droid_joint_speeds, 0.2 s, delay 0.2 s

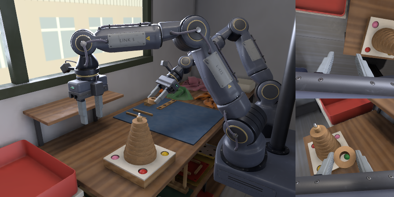R joints -14 36 23 103 10 13 128, 472 138 246, 29 73 -62, 93 -38 0, 49. L joints -6 31 -65 62 15 88 133, 433 522 309, -1 0 -100, 4 -100 0, 50. Torso joints 497. Base. Camera -85 923 591, 57 -75 -34, -80 -60 0

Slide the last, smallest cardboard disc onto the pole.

[-0.77, 0.31, -0.43, -0.56, -0.07, 0.33, 0.46, 0.57, 0.00, 0.00, 0.00, 0.00, 0.00, 0.00, 0.00, 0.55, 0.000, 0.000, 0.000, 0.00]
